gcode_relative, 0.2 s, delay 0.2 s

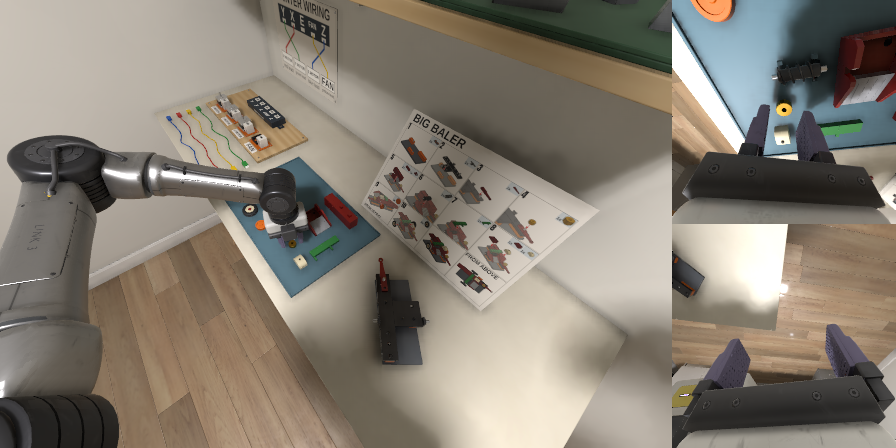R 317 -317 318, 0 0 -100, 0 -100 0, 94. L 454 338 49, 0 0 -100, 77 -63 0, 35. Base. Head 34 54. Camera 221 40 603, 49 33 -81, 55 -83 0

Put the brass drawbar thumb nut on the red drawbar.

G4 P0
